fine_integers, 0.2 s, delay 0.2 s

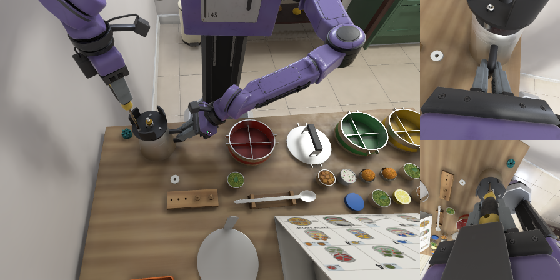R 551 -265 286, 0 1 -100, -77 -63 -1, 33. L 522 -150 62, 10 -76 -64, -99 -13 0, 14. Base. Camera 895 -59 674, -50 0 -87, -2 100 1
55085,-26469,28628,-28278,13381,57,3284,52225,-15027,6198,18326,-16035,8548,1370,0,0,0

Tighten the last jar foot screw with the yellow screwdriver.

55117,-26516,29106,-24566,19574,45,2308,52224,-15015,6159,18308,-16004,8530,0,-1,2,0
